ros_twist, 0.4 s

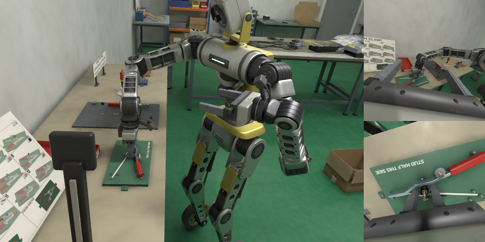R 468 -53 23, 0 0 -100, 52 86 -1, 30. L 332 241 346, 41 -91 -7, -91 -41 2, 110. Base. Camera 802 756 648, -51 -72 -48, -83 55 6

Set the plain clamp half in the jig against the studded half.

right_twist: {linear: {x: 0.000, y: 0.000, z: 0.012}, angular: {x: 0.00, y: 0.00, z: 0.00}}
right_gripper: {position: 0.035}
left_twist: {linear: {x: 0.000, y: 0.000, z: 0.000}, angular: {x: 0.00, y: 0.00, z: 0.00}}
left_gripper: {position: 0.110}
cmd_vel: {linear: {x: 0.000, y: 0.000}, angular: {z: 0.000}}
